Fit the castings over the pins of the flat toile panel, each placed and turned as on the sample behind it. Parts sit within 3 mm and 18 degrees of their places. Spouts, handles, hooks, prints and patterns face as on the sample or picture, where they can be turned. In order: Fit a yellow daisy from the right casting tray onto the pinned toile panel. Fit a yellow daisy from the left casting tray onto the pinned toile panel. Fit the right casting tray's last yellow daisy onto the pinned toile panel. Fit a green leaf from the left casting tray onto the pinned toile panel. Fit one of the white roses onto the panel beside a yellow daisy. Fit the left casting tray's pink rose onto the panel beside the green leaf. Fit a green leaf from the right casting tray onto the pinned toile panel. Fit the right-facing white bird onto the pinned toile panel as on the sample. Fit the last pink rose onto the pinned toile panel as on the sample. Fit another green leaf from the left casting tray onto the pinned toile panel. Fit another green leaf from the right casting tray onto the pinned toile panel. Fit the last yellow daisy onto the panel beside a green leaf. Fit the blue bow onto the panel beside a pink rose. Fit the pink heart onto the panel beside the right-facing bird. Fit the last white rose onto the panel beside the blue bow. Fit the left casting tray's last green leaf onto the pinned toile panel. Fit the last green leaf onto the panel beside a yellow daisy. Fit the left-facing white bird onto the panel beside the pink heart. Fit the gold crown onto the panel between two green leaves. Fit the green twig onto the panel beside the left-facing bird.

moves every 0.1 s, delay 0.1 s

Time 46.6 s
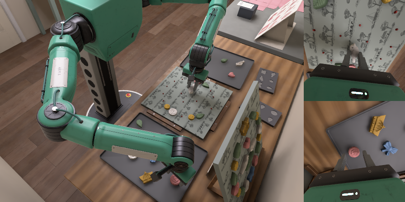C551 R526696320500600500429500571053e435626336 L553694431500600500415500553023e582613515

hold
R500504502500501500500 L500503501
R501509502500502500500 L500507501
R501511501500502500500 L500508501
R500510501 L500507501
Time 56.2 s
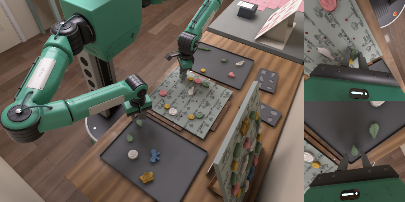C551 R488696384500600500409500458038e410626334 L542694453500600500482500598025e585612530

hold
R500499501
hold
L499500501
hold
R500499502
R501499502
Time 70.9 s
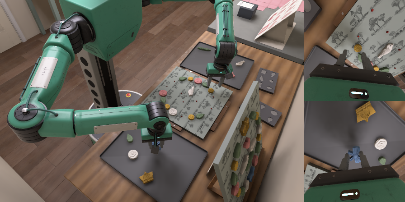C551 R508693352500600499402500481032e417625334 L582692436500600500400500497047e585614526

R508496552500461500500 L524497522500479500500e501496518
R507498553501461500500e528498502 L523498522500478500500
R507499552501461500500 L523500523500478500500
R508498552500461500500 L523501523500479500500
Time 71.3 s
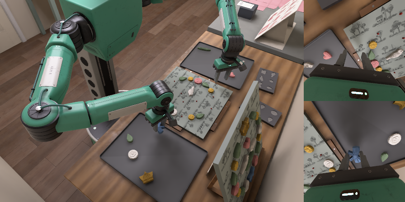C551 R511691374500600500428500430032e427624335 L592691445500600500406500466047e585612535

R507500553500461500500 L523504523500479500500
R507500553500461500500 L523506523500479500500
R507499552500461500500 L522507522500479500500
R507499552500461500500 L521507522500480500500e500502510
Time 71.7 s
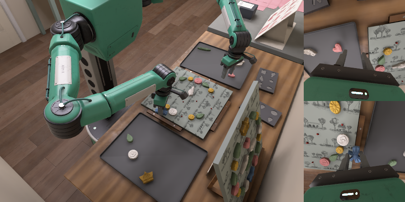C551 R514691396500600500479500402032e442624338 L602692455500600500422500438047e585614543

R507500552500461500500 L520505520500482499500
R507501552500460500500 L516502515500485499500
R506504551500461500500e544502522 L510501511500490500500
R506507550501463500500e542503524 L505499506500495500500
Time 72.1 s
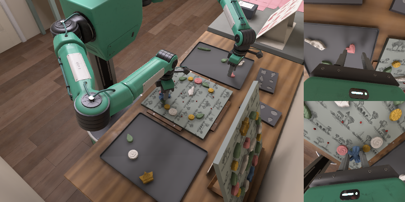C551 R517691419500600499538499407032e461625345 L611695464500600500441500419047e585614549

R505508545501467500500 L501498502500498500500
R504505536500473500500
R502503524500481500500
R501500513500489500500
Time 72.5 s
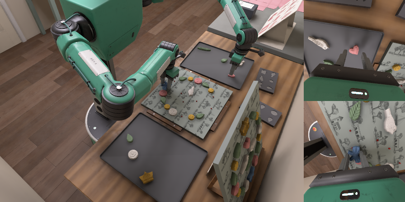C551 R519694438500600500577500436032e477626356 L612695465500600500445500416047e585615550

R500499506500495500500
hold
hold
hold
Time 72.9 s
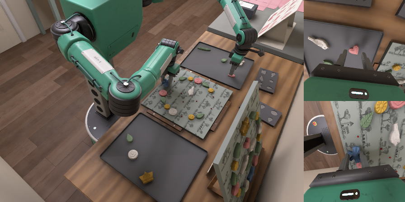C551 R520694441500600500584500445032e480626358 L612695465500600500445500416047e585615550

hold
R498500499
R498500498 L498498499
R498500498
R498499499
hold
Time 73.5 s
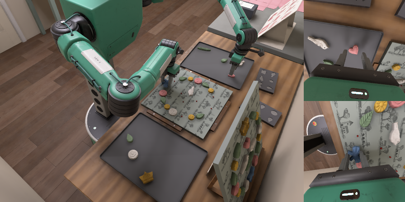C551 R519695441500600500584500445032e480626358 L612695465500600500445500416047e585615550

hold
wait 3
R499503499 L499505500
R500507498500501499500 L500510501
R500509498 L500512501
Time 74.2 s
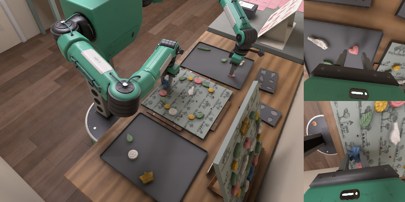C551 R519695441500600500584500445032e480627358 L612696465500600500445500416047e585615550

R499507499500501500500 L499511500
R499506499 L498509500
R499505500 L498506500500500499460
R499503500 L499502500500500499460
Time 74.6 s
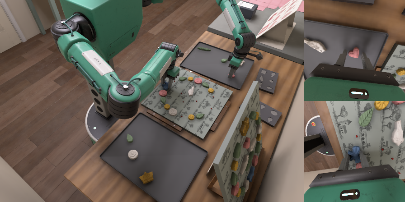C551 R520699440500600500583500444032e480629358 L612701465500600500445500416047e585618549

R498501500 L499500500500500500460
L499499500
hold
R499501500
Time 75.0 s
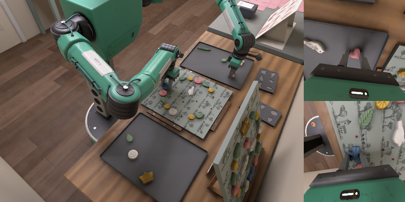C551 R520699440500600500583500444032e479629358 L612702465500600500445500416033e585618549

hold
hold
hold
R499499500
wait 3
R499499500500500500510
hold
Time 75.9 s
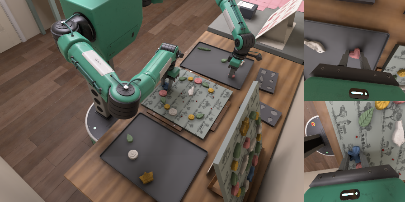C551 R520699440500600500583500444033e480629358 L612702465500600500445500416033e585618549

hold
hold
R498498500 L499496500
R498494500 L499489500
R497489497500501500500 L497483498500501500500
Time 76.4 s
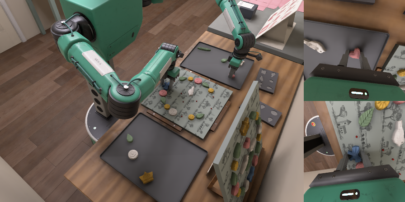C551 R520699440500600500583500444042e480629358 L613701465500600500445500416033e585618549

R495485490500505500500 L493480495500503500500
R490485479500511500511 L486481490500505500500
R485488465500519500500 L478484482501508500500
R480491453501525499500 L472487475501511500500e501493479
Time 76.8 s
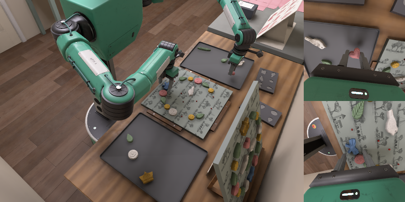C551 R517693434500600500576500435053e475626354 L609694462500600500441500419033e585615549

R477494445501529499500 L468491471500513500500e501495475
R476496443500530500500 L467494471500514500500e500496474
R476498444499530501500 L467497471500514500500
R477499444499531500500e441497483 L467499471499514500500
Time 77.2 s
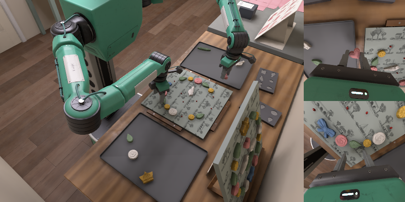C551 R508691411500600500541500409053e452625341 L596691450500600501426500433033e585613540

R477499443500531500500e438496486 L467500471499514500500
R476499443500531500500e440499491 L467499472500514500500
R476500443500530500500e443499495 L467499472500514500500
R477500443500530500500 L467500471500513500500
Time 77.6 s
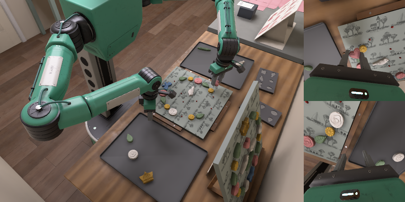C551 R499691386500600501496501400053e425624335 L582691437500600500413500450033e585612528

R477499444499531501500 L467503472500513500500
R477502445499531501500 L468505472499514500500
R477508446499530500500 L469507473499514500500
R479511451500527500500 L471507475500512500500e491505469
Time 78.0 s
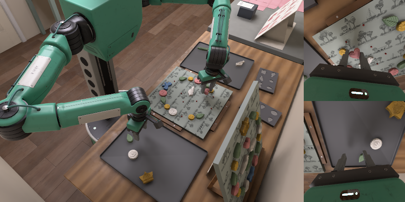C551 R490692361500600500452500413053e403624335 L569692424500600500405500469033e582614514

R483509460500522500500 L476505480500510500500e491503472
R488506471499516500500 L483502486499507500500
R493502484499509500500 L490500493499504501500
R497499494499504500500 L496499498
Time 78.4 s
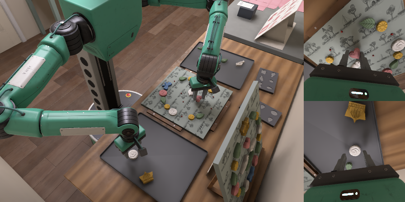C551 R483696345500600500428500431053e392625337 L559695415500600500402500481033e579615503

L499499500500501500500
hold
hold
hold
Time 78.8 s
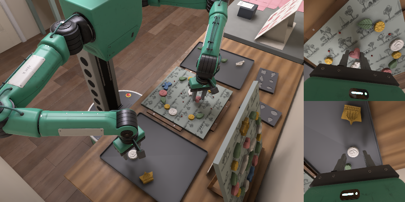C551 R483696344500600500427500432053e391625337 L559695414500600500401500483033e579616502

L500499502
hold
R501498503 L501499503
L501499503
hold
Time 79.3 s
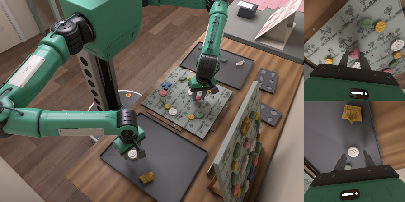C551 R483696344500600500427500432053e391625337 L559695415500600500402500483033e579616502

R500499502
hold
hold
L500499502
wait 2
